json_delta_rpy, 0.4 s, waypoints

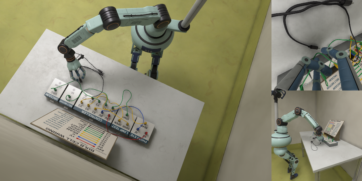R 358 -485 44, 45 31 -83, 70 45 55, 33, tips 0 28 102, 20 11 147, -19 11 147. Base. Camera 889 -211 1531, -31 8 -95, -9 99 11

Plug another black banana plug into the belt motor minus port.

{"arm": {"position": {"x": 0.5, "y": 1.0, "z": -33.5}, "rotation": {"roll": 0.0, "pitch": 0.0, "yaw": 0.5}, "thumb": {"thumb_x": 0.0, "thumb_y": 0.2, "thumb_z": -0.8}, "index": {"index_x": 0.8, "index_y": 0.0, "index_z": -0.6}, "middle": {"middle_x": -1.0, "middle_y": 0.5, "middle_z": 0.7}}}
